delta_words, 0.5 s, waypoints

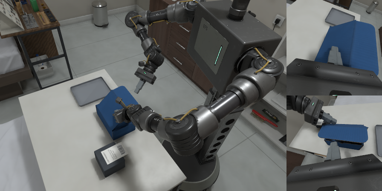R 3 822 814, -47 59 -66, -81 0 58, 0. L -98 863 695, -50 64 58, 76 1 65, 0. Base. Camera 1014, 3 72 69, 100 -5 0

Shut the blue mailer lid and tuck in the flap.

R left 14 down 7 near 20 tipaway 0 L down 1 tipaway 0
